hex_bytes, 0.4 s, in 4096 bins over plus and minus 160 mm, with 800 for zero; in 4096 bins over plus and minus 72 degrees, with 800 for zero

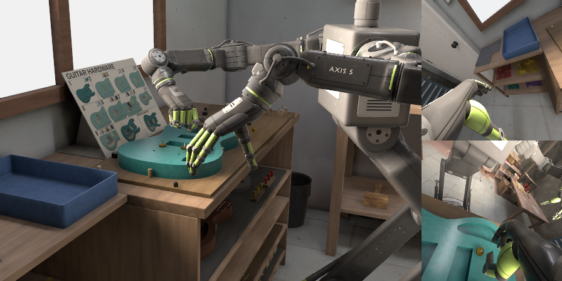R -76 383 1346, 0 100 0, 74 0 -67, 13, tips 17 27 106, 17 67 108, 6 43 74, -10 40 66, -21 39 59. L 28 312 861, 0 100 0, 99 0 14, 96, tips 15 12 123, 21 -106 124, 4 -106 125, -13 -107 122, -28 -104 102. Base. Camera 496, 0 29 96, 100 -1 0

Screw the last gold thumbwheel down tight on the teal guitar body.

80581D9887FA7FE732DB98008008008008008008008008008008008008008008008018017FF800800800000800800800800800800800800800800800800800800800800800800
